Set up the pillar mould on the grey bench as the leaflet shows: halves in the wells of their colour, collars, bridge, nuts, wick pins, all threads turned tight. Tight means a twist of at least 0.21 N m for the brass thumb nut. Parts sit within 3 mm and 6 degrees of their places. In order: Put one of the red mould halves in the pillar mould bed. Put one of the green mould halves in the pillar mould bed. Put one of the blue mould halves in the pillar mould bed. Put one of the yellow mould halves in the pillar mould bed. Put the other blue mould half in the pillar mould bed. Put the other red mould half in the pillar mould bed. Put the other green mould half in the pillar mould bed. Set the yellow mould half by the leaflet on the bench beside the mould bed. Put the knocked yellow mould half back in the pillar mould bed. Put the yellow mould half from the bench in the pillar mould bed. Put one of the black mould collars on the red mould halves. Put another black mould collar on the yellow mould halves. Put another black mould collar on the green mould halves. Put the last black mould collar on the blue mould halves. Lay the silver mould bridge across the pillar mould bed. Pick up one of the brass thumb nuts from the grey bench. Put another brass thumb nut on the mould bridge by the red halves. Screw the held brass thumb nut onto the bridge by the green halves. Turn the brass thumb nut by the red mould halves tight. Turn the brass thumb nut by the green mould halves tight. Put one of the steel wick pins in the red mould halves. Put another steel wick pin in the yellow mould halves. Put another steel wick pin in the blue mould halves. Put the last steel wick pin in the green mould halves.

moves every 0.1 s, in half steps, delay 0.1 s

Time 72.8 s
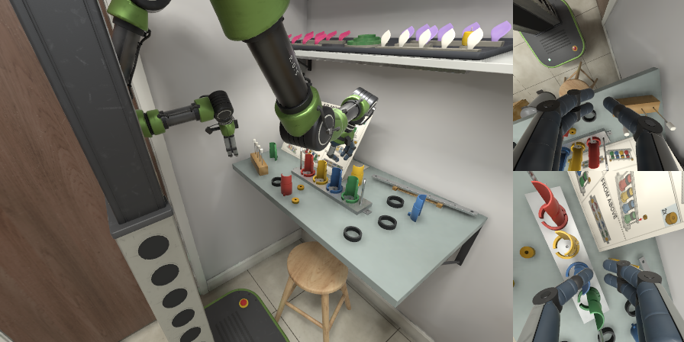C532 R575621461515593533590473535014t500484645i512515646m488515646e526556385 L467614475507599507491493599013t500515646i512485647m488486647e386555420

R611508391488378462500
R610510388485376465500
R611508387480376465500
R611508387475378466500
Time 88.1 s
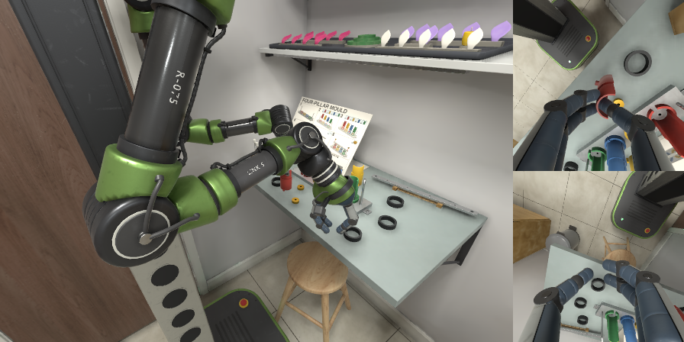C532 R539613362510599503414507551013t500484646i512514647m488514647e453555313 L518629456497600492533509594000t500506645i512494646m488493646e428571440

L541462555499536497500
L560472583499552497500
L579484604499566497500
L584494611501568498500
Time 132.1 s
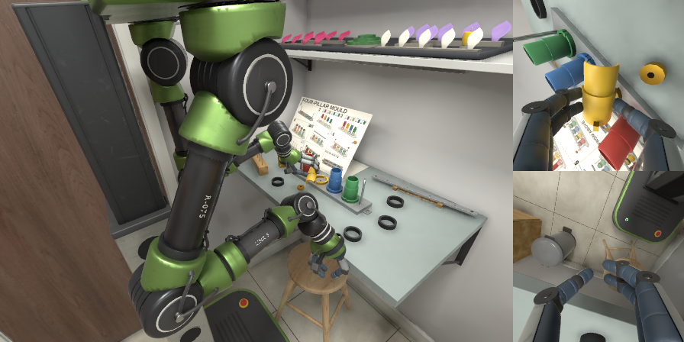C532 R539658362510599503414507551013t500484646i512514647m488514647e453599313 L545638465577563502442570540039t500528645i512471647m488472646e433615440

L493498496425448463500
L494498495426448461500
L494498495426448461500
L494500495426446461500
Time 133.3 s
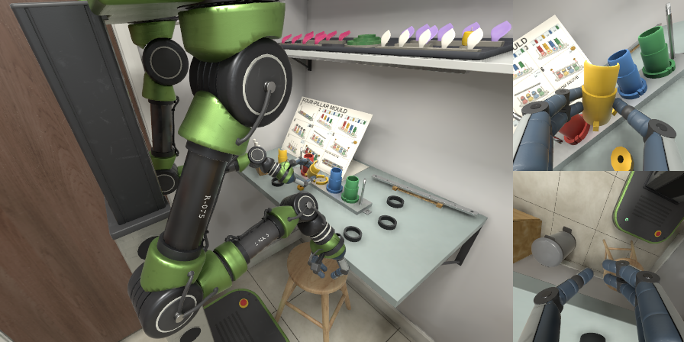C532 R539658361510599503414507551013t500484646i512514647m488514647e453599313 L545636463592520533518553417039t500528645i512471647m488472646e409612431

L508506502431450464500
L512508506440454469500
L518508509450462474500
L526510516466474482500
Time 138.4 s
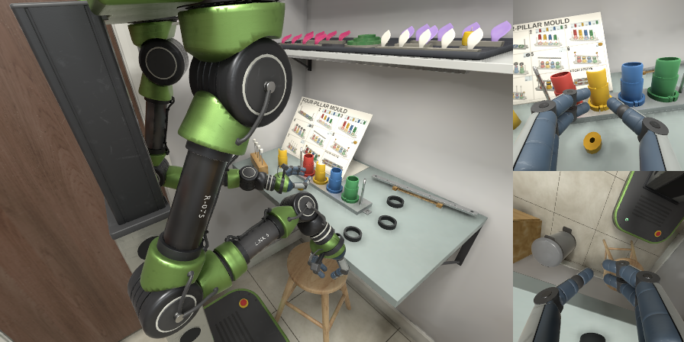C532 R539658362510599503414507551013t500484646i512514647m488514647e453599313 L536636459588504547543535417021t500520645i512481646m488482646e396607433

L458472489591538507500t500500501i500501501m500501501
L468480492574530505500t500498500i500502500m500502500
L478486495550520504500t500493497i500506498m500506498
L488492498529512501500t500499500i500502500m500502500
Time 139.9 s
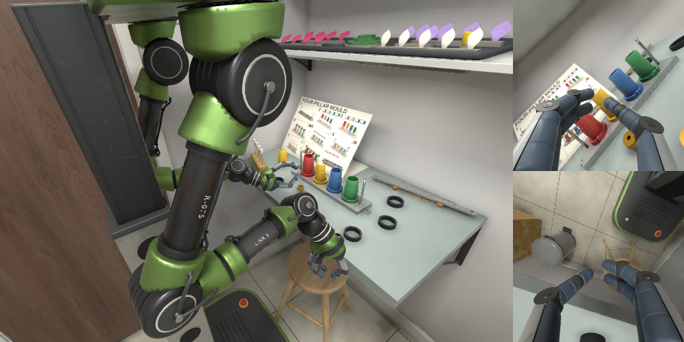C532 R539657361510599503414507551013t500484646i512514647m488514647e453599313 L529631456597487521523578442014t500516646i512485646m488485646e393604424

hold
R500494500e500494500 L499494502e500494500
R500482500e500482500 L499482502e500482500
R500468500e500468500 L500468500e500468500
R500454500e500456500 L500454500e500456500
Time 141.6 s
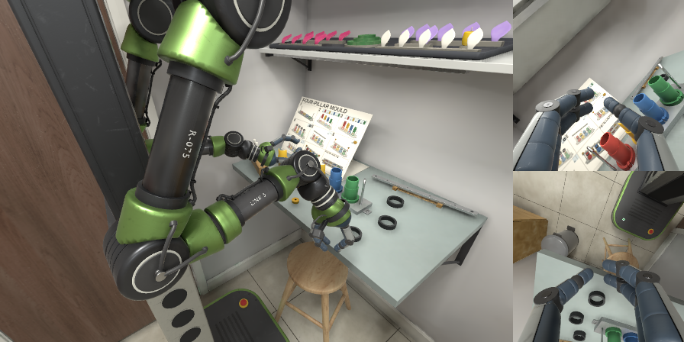C532 R539627361510599503414507551013t500484646i512514647m488514647e453571313 L529600456597487521523578442014t500516646i512485646m488485646e392576424

R500444500e500444500 L500442500e500444500
R500446500e500444500 L500444500e500444500
R500444500e500444500 L499446502e500444500
R500450500e501444498 L499452502e502444501
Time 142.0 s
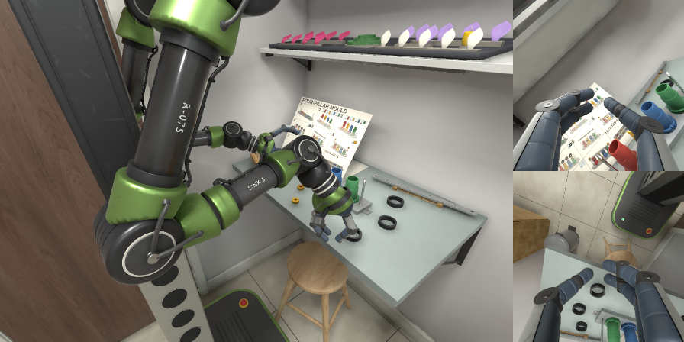C532 R539619361510599503414507551013t500484646i512514647m488514647e453562313 L529591456597487521523578442014t500516646i512485646m488485646e392567424

R499460502e501448498 L500462500e502450501
R499476502e501464498 L500474500e502466501
hold
hold
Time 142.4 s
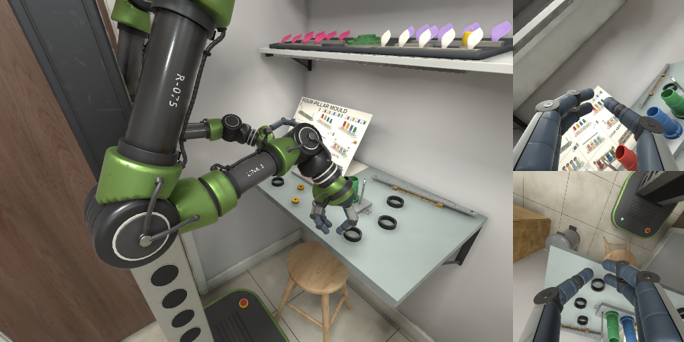C532 R539614362510599503414507551013t500484646i512514647m488514647e453556313 L529587456597487521523578442014t500516646i512485646m488485646e393560424

hold
L502508514511510513500
L499518531526522525500
L500532552542536540500
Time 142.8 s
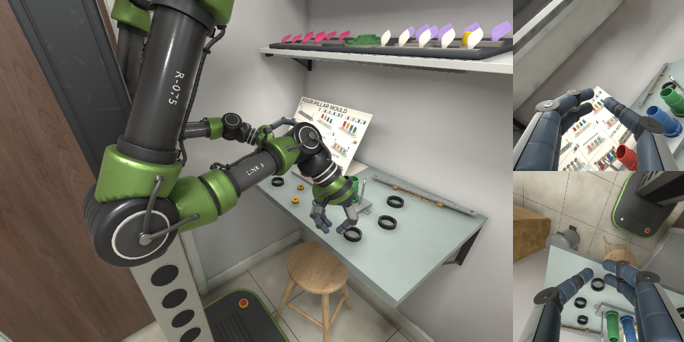C532 R539614362510599503414507551013t500484646i512514647m488514647e453555313 L529588458598491516517582446014t500516646i512485646m488485646e395561422

L499542567554548553500
L496550581561558561500
L492556593564564567500
L490558601565570570500
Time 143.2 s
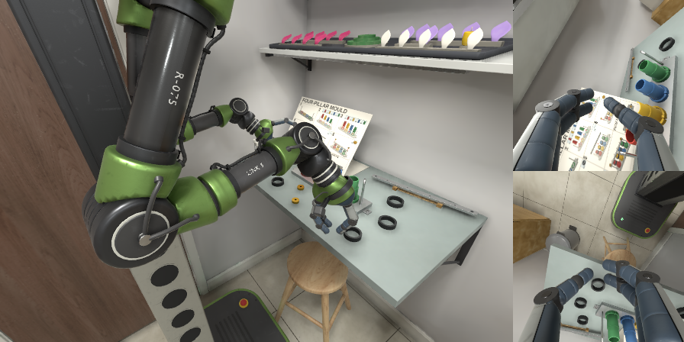C532 R539614361510599503414507551013t500484646i512514647m488514647e453555313 L529596468597519488478594475014t500516646i512485646m488485646e413567423

L489558603565574570500
L489556603564578567500
L490556601562580566500
L491556599561582565500
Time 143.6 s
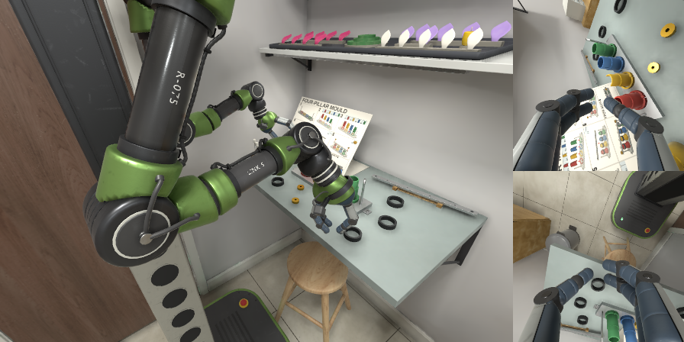C532 R539614362510599503414507551013t500484646i512514647m488514647e453555313 L527605481577555468448584518014t500516646i512485646m488485646e428571435

L493556596561584565500
L493556596560586567500
L495556592558586566500
L494554585553582562500
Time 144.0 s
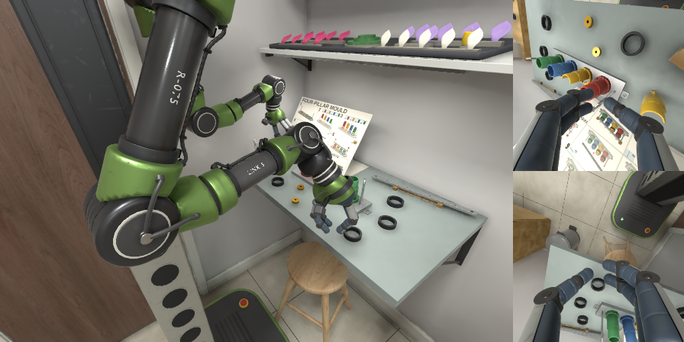C532 R539614362510599503414507551013t500484646i512514647m488514647e453555313 L524617499530589466446545571014t500516646i512485646m488485646e450568453

L494550576548576555500
L495540561538564544500
L497530546530550534500
L499518529518532521500
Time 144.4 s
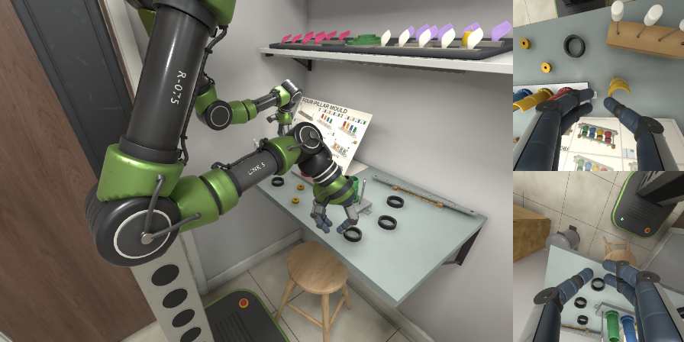C532 R539614362510599503414507551013t500484646i512514647m488514647e453555313 L523624510497598481466517592014t500516646i512485646m488485646e457566456

hold
hold
hold
hold
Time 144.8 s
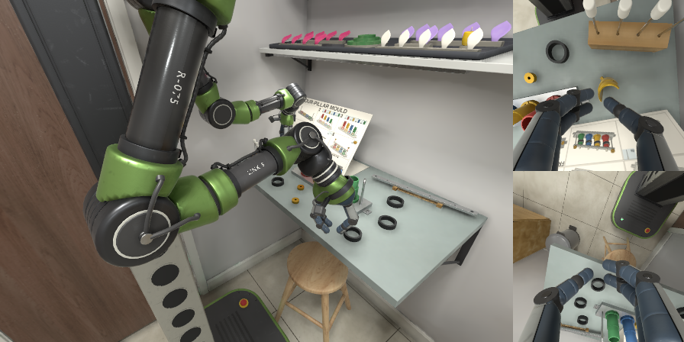C532 R539614362510599503414507551013t500484646i512514647m488514647e453555313 L523626513489599487475509596014t500516646i512485646m488485646e460565457

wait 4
L496498498
hold
hold
hold
L497520496
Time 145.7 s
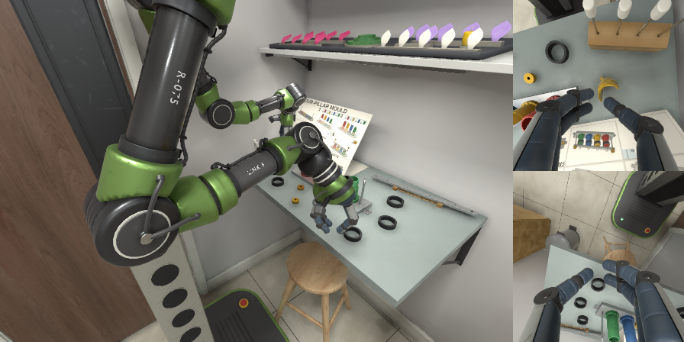C532 R539614362510599503414507551013t500484646i512514647m488514647e453555313 L522625512489599488475509596014t500516646i512485646m488485646e460565457

L496540495502500501500
L495556497
L496554498
L496538498
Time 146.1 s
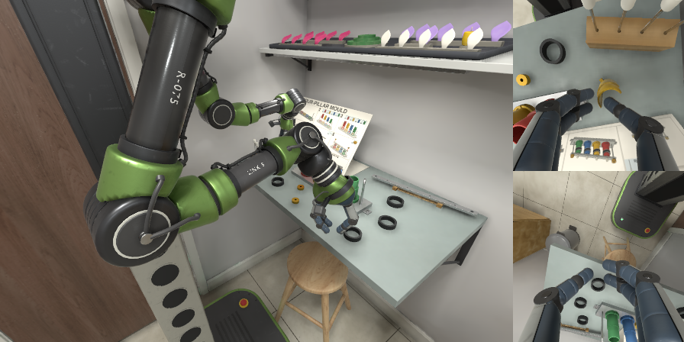C532 R539614362510599503414507551013t500484646i512514647m488514647e453555313 L522633512488599488475509596014t500516646i512485646m488485646e460565457

L496520498501500498500
hold
Lt500496500i500504500m500503500
L498500499t500495500i500505500m500504500
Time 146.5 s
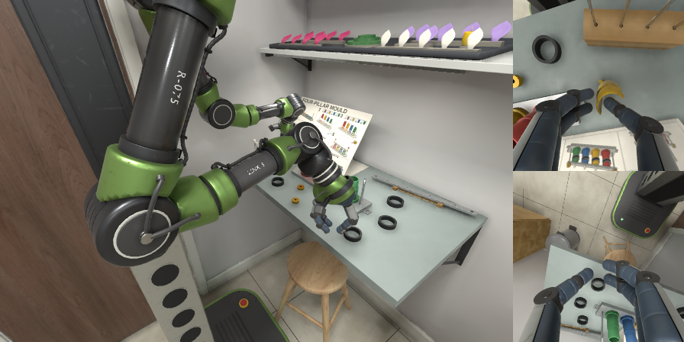C532 R539614362510599503414507551013t500484646i512514647m488514647e453555313 L522635512489599488475508596014t500516646i512485646m488485646e460565456

Lt500495500m500504500
Lt500495500i500505500m500504500
Lt500495500i500505500m500504500
Lt500495500i500505500m500504500
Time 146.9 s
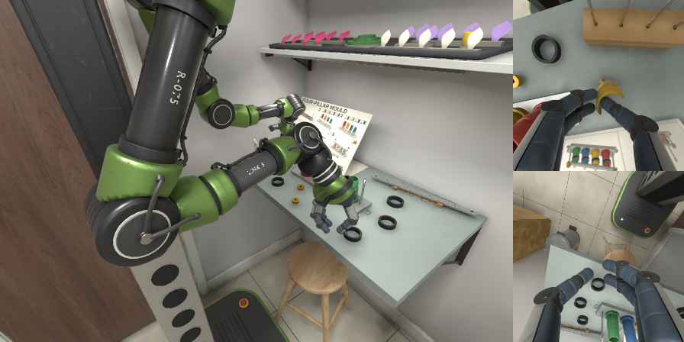C532 R539614362510599503414507551013t500484646i512514647m488514647e453555313 L522636512489599488475508596002t500509646i512491647m488490646e460565457

L498496499t500496500i500505500m500505500
L498484499t500499500i500501500m500505500
L498472499t500496498i500503499m500502499
L498464499t500491496i500506497m500504498
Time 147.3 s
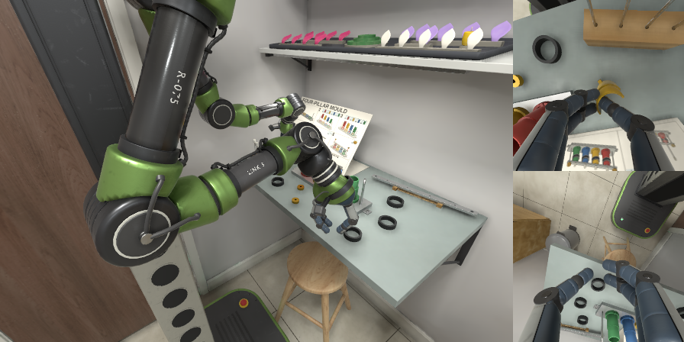C532 R539614362510599503414507551013t500484646i512514647m488514647e453555313 L522634512489599488475508596000t500508646i512493647m488493647e460565456

L498464499t500486493i500510495m500507496
L498474499i500510495m500508496
Li500511495m500510495
hold
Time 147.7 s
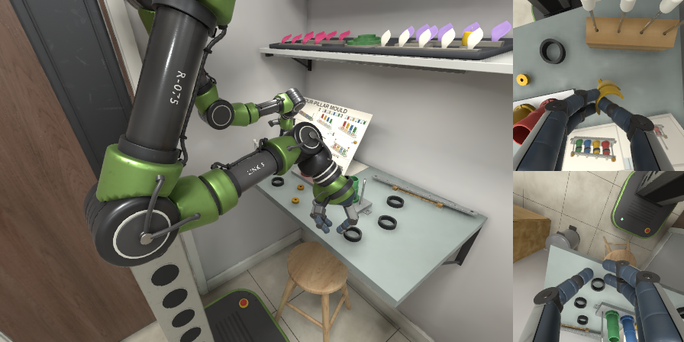C532 R539614362510599503414507551013t500484646i512514647m488514647e453555313 L522630512489599488475508596000t500506645i512494646m488493646e459566456

hold
Lm500509496
hold
L499494497500498500500
L505480498499490497500
L515464497499478493500
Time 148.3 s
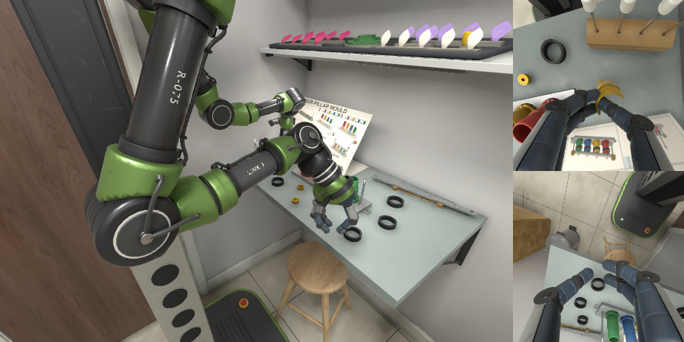C532 R539614362510599503414507551013t500484646i512514647m488514647e453555313 L522629512489599488474509596000t500506645i512494646m488493646e460566456

L530458495498458486500
L542462493498440478500
L552468491497424476500
L559474490496416473500
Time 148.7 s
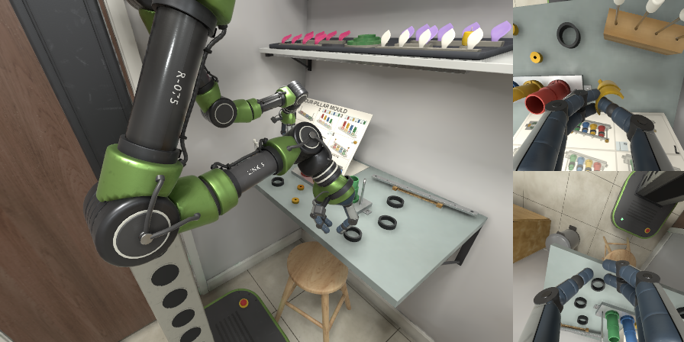C532 R539614362510599503414507551013t500484646i512514647m488514647e453555313 L527623511500599486453512588000t500506645i512494646m488493646e462565457

L562478489494412472500
L563482488494410472500
L564482486492410471500
L563484483492410471500
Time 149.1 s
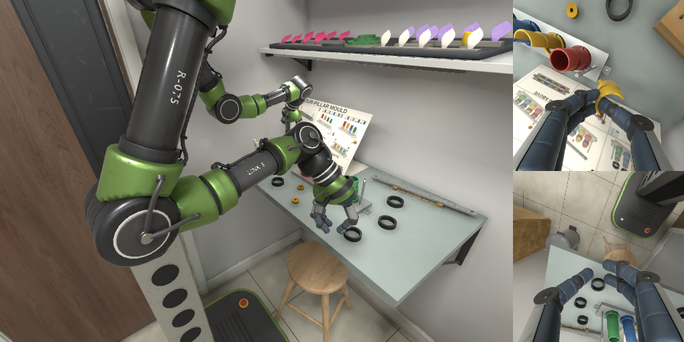C532 R539614362510599503414507551013t500484646i512514647m488514647e453555313 L539620509524597490418526551000t500506645i512494646m488493646e467562460

L560484480492410473500
L559486474489410474500
L553488467485410476500
L550490461484408478500
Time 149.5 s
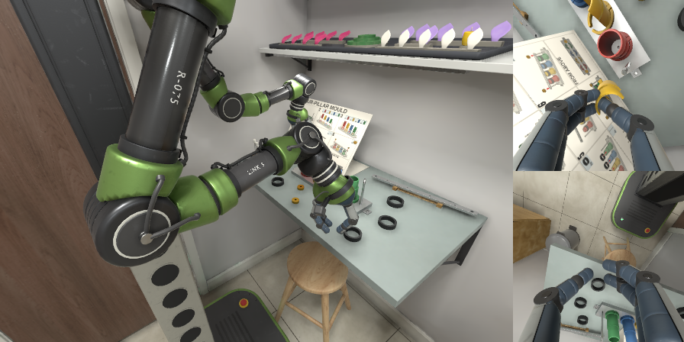C532 R539614362510599503414507551013t500484646i512514647m488514647e453555313 L550618506540591502409540505000t500506645i512494646m488493646e469561461

L546492454482408484500
L542496450478408491500
L539504443473410500500
L533510441469410507500
